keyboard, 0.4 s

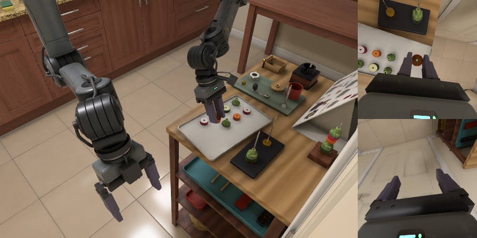R -89 527 287, 23 94 -24, 72 0 69, 94. L 130 625 639, 29 91 -30, -71 0 -70, 28. Base. Camera 760, 0 71 71, 100 0 0

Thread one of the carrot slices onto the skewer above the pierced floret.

L> d64 r45 s50 x5
